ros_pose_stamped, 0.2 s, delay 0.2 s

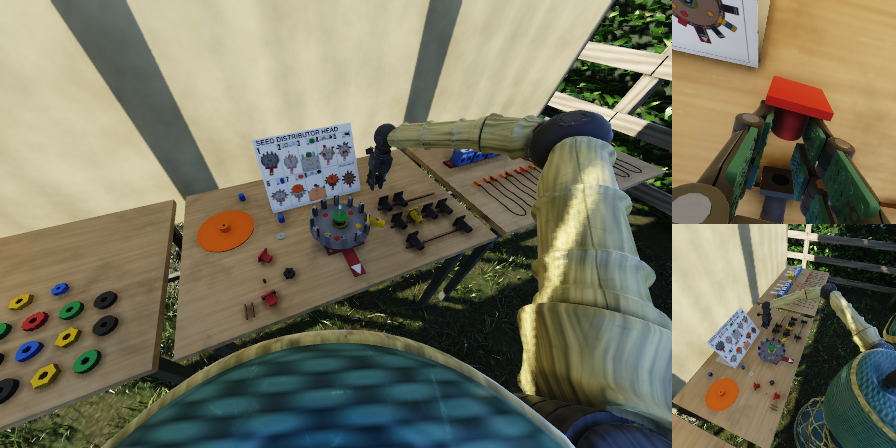R 916 -230 875, 12 2 -99, 23 -97 1, 26. Base. Head -4 48. Camera 129 -6 1492, 67 -4 -74, -6 -100 0
pose: {position: {x: 0.9162, y: -0.2301, z: 0.8745}, orientation: {x: -0.992, y: -0.116, z: -0.060, w: 0.003}}
gripper: {position: 0.0262}
base: {forward: 0.0000, left: 0.0000, turn_left: 0.000}
head: {pan: -0.064, tilt: 0.838}

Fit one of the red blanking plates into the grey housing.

pose: {position: {x: 0.8702, y: -0.1993, z: 0.9675}, orientation: {x: -0.875, y: -0.485, z: -0.007, w: 0.000}}
gripper: {position: 0.0175}
